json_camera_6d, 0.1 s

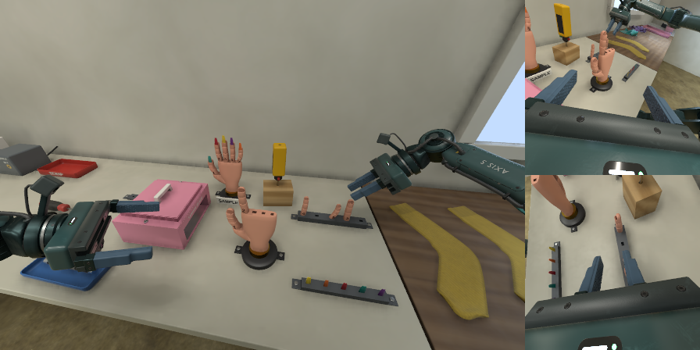R 258 45 550, -70 54 47, 17 -51 84, 33. L -212 97 367, 92 2 39, 32 50 -80, 110. Base. Camera 476, 0 -85 -53
{"right": {"position": [0.258, 0.045, 0.550], "rotation": [-0.693, -0.669, -0.269, 0.170, -0.514, 0.841], "gripper": 0.033}, "left": {"position": [-0.212, 0.097, 0.367], "rotation": [0.211, -0.864, -0.457, 0.323, 0.503, -0.802], "gripper": 0.110}, "base": [0.000, 0.000, 0.000]}

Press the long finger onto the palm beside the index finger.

{"right": {"position": [0.271, 0.053, 0.578], "rotation": [-0.695, -0.667, -0.267, 0.171, -0.515, 0.840], "gripper": 0.033}, "left": {"position": [-0.212, 0.097, 0.367], "rotation": [0.211, -0.864, -0.458, 0.323, 0.504, -0.801], "gripper": 0.110}, "base": [0.000, 0.000, 0.000]}
